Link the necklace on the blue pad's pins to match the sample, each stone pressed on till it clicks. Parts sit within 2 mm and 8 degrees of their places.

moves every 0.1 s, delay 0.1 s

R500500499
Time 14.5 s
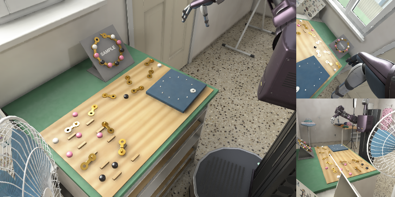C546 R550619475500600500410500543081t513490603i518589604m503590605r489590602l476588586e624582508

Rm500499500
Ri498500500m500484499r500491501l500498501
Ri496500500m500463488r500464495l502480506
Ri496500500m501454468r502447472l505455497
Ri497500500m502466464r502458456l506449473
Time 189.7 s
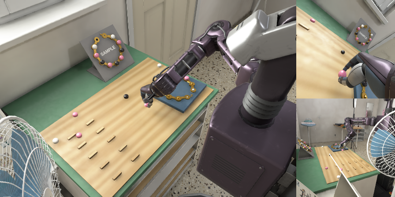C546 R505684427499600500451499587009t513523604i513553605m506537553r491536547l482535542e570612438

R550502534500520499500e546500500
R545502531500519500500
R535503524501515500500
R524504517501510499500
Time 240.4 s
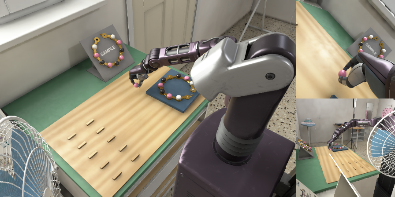C546 R490684456500600500416499554009t513524604i513554605m506538553r492535547l482535543e568616419

R555500527
R556500527
R553500526
R548502524
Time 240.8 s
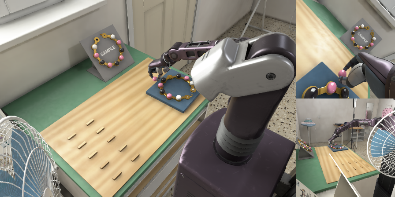C546 R515685468499600500416500554009t513524604i513554605m506538553r492535547l482535543e583617415

R537503518
R526504512
R514504506
R505504502e497499501
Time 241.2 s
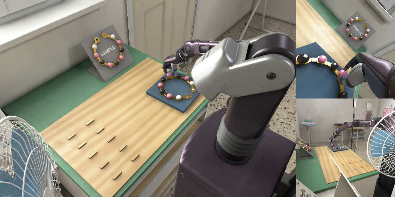C546 R528686475499600500416499554009t513524604i513554605m506538553r492535547l482535543e586619414

R500503500
R499501499500501500500
R500501499
hold
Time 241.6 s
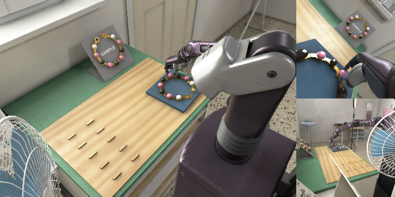C546 R529687476500600500416500554009t513524604i513554605m506538553r492535547l482535543e585618415

hold
hold
R499500499
R498500500
R498501500
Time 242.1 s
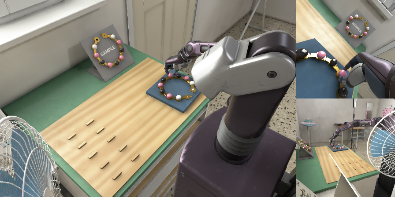C546 R529688476500600500416500555009t513524604i513554605m506538553r492535547l482535543e585618415

R498502500
R499503499
R499504499
R500504499
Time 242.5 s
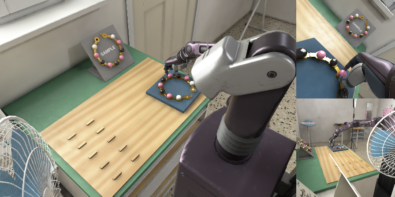C546 R529689476500600500416500555009t513524604i513554605m506538553r492535547l482535543e583619415

R500504499
R500503499
hold
hold
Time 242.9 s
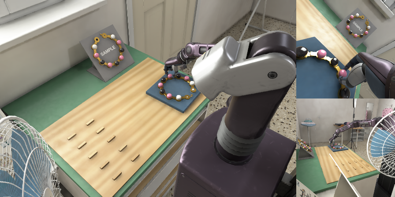C546 R529690476499600500416500555009t513524604i513554605m506538553r492535547l482535543e583620415

hold
Rt501506499i501495499
R500499499t499500500i500499500
R500494499t500498500i500502500
R500486498t500496500i500504500
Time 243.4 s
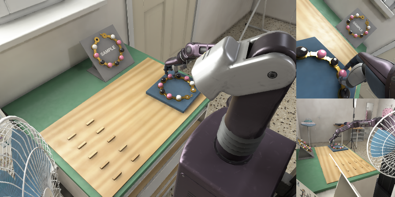C546 R528689476500600500416500555012t513522604i513555605m506538553r492535547l482535543e583619415

R500472495t500495500i500505500m500499502r500500501l500500501
R501460490i500505500m500499506l500499504
R504454481m500499506r500499505
R506455473500500499500m500500505r500499504l500499502
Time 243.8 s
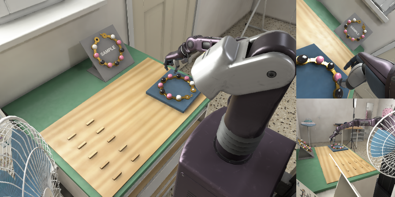C546 R529679474500600500416500555018t513518604i513560605m506536557r492535548l482534545e587615414

R507464467m500500504l501498503
R507475467r500500502l501499503
R505487473
R503495482r500500502
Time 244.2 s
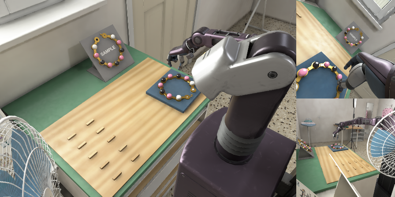C546 R532666463500600501417500555019t513517604i513561605m506536561r492534553l482532549e600611408

R501499491l500500501
R500500496r500500502
Rm499500501
hold
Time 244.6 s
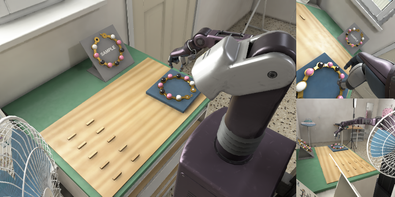C546 R532665459500600500416500555019t513517604i513561605m505536562r492534555l482532550e603610406

hold
hold
hold
hold
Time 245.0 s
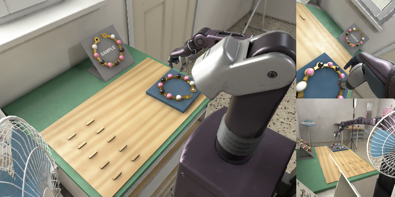C546 R533665459500600500416500555019t513517604i513561605m505536562r492534555l482532550e603610406

hold
hold
hold
hold
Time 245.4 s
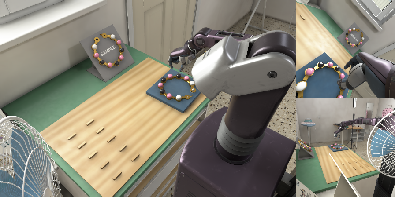C546 R533665459500600500416500555019t513517604i513561605m505536562r492534555l482532550e603610406

done
